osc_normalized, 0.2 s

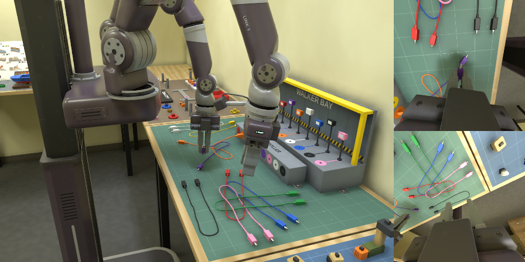R 288 -402 184, -12 11 -99, -39 -92 -5, 36. L 293 -54 67, -7 -7 -100, -97 25 5, 12. Base. Camera -3 -980 531, 26 89 -38, 96 -28 -1

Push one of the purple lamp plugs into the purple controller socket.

[0.000, 0.000, 0.000, 0.000, 0.000, 0.000, 0.23, 0.109, -0.038, 0.041, 0.010, 0.002, 0.435, 1.00, 0.000, 0.000, 0.000]
